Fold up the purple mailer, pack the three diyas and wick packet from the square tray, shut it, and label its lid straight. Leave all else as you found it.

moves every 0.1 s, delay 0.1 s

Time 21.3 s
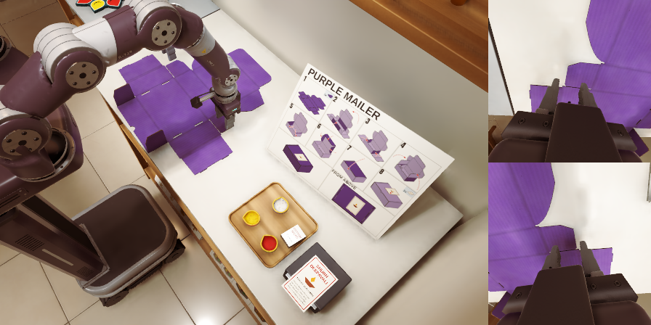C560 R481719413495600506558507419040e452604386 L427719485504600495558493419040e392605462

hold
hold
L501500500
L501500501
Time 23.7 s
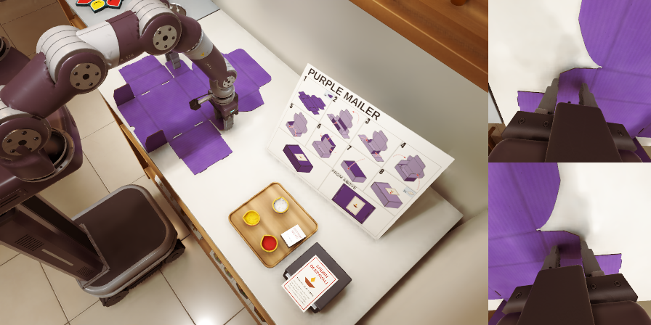C560 R480724416497600505558506419042e451609389 L430725482504600496558495419042e395611460

R495491505 L503491494498500499500
R495490506503500502500 L503491493497500498500
R494489506504500502500 L504490492496500498500
R494489507504500503500 L505489491496500497500
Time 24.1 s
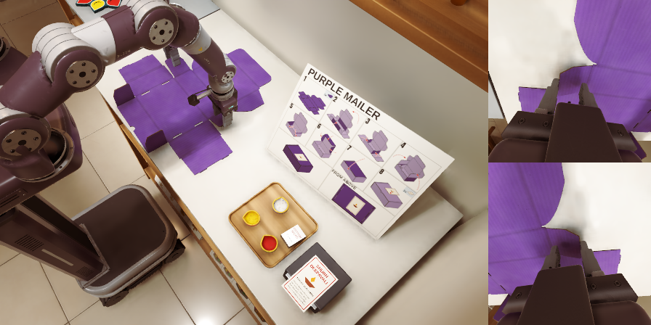C560 R479719417496600506558508419042e450605388 L431721481505600494558493419041e394607459

R493489508504500503500 L505489490495500497500
R492489510504500503500 L506490489495500497500
R491491511504499504500 L507491488495500497500
R490493512505499504500 L508492487495500497500
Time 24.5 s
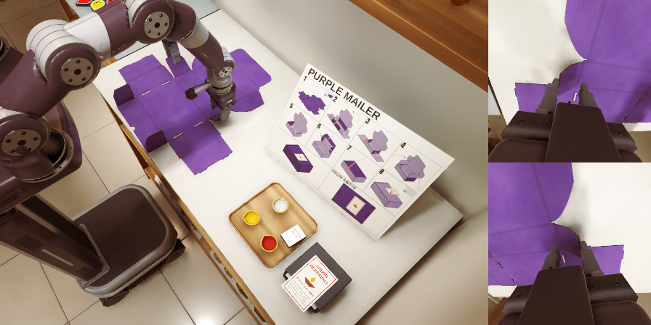C560 R477714420493599510558512419041e449601388 L433715478508599490557487419041e394603458

R490494513505500504500 L508494486495500497500
R488496515505500504500 L509496484495500496500
R487497516505500504500 L510497483494500496500
R487499517506500505500 L511498482494500496500
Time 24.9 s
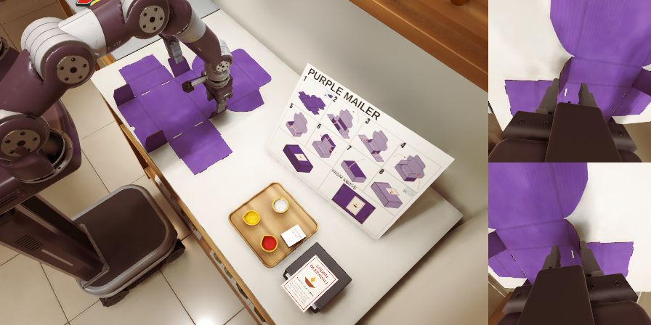C560 R473710425490598516557519420041e447599389 L437711472512598485557481420040e394601457

R486501517506500505500 L511500481494500496500
R486504517506499505500 L512503481494500496500
R486507517505499505500 L512505481494500497500
R487510516505500505500 L511508482494500496500
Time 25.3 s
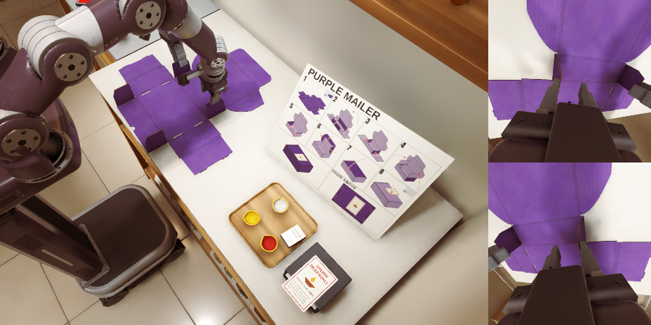C560 R468709432485596523557527422039e446599391 L442711465516596479556473422040e396601455

R488512515505500504500 L510510484494500496500
R489515513505500504500 L509513485494500496500
R490513514505500504500 L510512486495501496500
R490511511505500504500 L508510487496500496500
